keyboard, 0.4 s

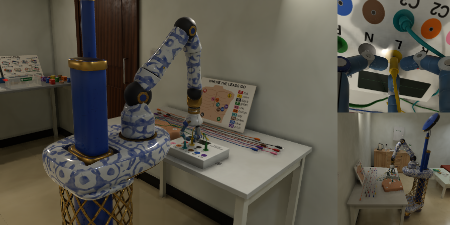R 135 547 1390, 0 100 1, -51 0 86, 20, tips 0 -18 133, 16 9 132, -15 9 133. Base. Camera 614, 1 28 96, 100 -3 0

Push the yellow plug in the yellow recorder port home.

> x10 thumb 0 6 0 index -4 -3 0 middle 4 -3 0
